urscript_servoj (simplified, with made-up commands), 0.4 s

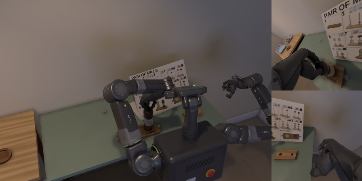R joints 146 110 -105 115 -89 82 -146, 371 -472 175, 12 38 -92, 95 -30 0, 29, tips 16 17 107, 16 77 107, 6 43 74, -10 40 66, -21 40 59. L joints 143 8 -109 106 104 -95 133, 420 25 193, 0 0 -100, -69 -73 0, 16, tips 16 -30 124, 24 -60 125, 6 -62 125, -10 -40 64, -22 -40 58. Torso joints 199. Base. Camera -531 452 1164, 73 -27 -63, -36 -93 -2
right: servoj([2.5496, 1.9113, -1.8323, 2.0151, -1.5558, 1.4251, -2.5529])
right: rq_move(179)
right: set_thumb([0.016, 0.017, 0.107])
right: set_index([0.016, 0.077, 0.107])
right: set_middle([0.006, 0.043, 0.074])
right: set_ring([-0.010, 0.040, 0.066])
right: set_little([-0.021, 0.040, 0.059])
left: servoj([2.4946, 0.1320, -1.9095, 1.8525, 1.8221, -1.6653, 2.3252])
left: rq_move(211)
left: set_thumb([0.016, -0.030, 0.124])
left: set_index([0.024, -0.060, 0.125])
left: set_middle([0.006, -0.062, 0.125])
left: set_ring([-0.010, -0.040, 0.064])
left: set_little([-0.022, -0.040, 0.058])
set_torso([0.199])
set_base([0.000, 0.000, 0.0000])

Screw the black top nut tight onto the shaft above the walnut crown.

right: servoj([2.5487, 1.9119, -1.8340, 2.0159, -1.5572, 1.4234, -2.5529])
right: set_thumb([0.016, 0.016, 0.107])
right: set_middle([0.006, 0.043, 0.073])
left: servoj([2.4292, 0.4464, -1.8237, 2.1127, 1.5156, -1.3013, 1.6088])
left: rq_move(253)
left: set_thumb([0.016, -0.046, 0.120])
left: set_index([0.023, -0.052, 0.123])
left: set_middle([0.006, -0.054, 0.122])
left: set_ring([-0.010, -0.040, 0.060])
left: set_little([-0.020, -0.040, 0.055])
